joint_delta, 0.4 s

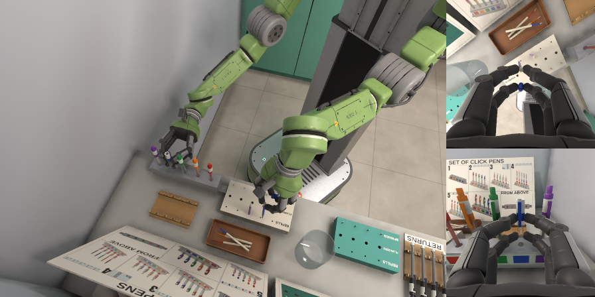R joints 3 -2 27 38 134 -54 -26, 637 -74 85, 82 58 -1, 58 -82 0, 7, tips 18 -11 146, 18 12 146, -18 11 147, -18 -11 146. L joints 1 -28 78 56 40 -119 131, 502 207 144, 17 1 -99, 3 -100 0, 4, tips 19 10 147, 18 -10 147, -18 -11 147, -18 12 147. Torso joints 761. Base. Camera 745 354 833, -29 -42 -86, -80 59 -2

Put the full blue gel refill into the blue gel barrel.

R500498504502496502504493t500519490i500476488m500481492r500519491 L458536564492599347581497t500499499i500502499m500516493r500483492 T498
